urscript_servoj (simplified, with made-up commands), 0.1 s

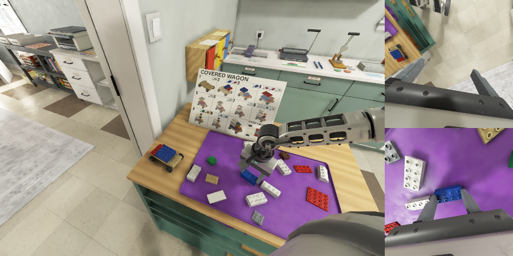R joints 73 79 -111 114 -111 57 -70, 309 -368 35, 0 0 -100, 93 37 0, 56. L joints 132 64 -102 109 -63 108 -132, 359 291 422, 0 0 -100, 0 100 0, 110. Torso joints 461. Base. Head -24 42. Camera 116 -34 561, 68 -30 -67, -41 -91 0
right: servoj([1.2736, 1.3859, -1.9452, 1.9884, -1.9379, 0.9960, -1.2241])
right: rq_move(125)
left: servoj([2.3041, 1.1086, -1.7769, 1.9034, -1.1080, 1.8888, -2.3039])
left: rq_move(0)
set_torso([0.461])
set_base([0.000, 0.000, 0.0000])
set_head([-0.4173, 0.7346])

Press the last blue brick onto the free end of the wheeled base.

right: servoj([1.2771, 1.3899, -1.9425, 1.9934, -1.9356, 1.0020, -1.2254])
right: rq_move(148)
set_base([0.000, 0.000, 0.0001])
